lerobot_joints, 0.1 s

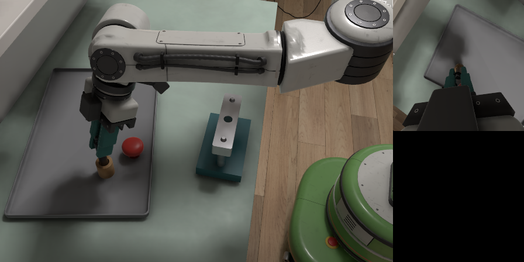R joints -101 83 91 83 -70 -74 -44, 654 510 86, 17 29 -94, 86 -51 0, 15. Torso joints 467. Base. Camera 351 860 647, 21 -61 -76, -93 -35 2
{"j1.pos": -101.3, "j2.pos": 82.9, "j3.pos": 90.6, "j4.pos": 83.2, "j5.pos": -69.6, "j6.pos": -73.8, "j7.pos": -43.5, "grip.pos": 16, "t1.pos": 467.2, "forward.pos": 0.0, "left.pos": 0.0, "turn_left.pos": 0.0}

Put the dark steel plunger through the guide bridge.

{"j1.pos": -101.5, "j2.pos": 84.6, "j3.pos": 89.4, "j4.pos": 83.9, "j5.pos": -71.1, "j6.pos": -75.2, "j7.pos": -43.5, "grip.pos": 0, "t1.pos": 467.2, "forward.pos": 0.2, "left.pos": 0.0, "turn_left.pos": 0.0}
